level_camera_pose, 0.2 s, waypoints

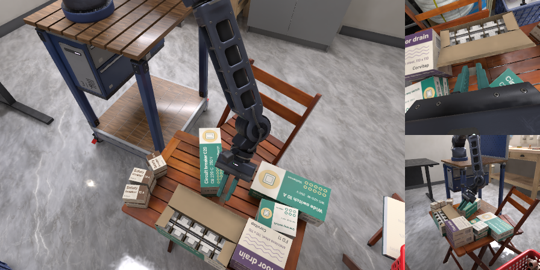R 67 694 306, -34 72 -60, -87 0 49, 17. Camera 1331, 0 79 61, 100 0 0
R517673327466572440413500549017

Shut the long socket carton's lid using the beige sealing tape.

R515678323466572439413500549000
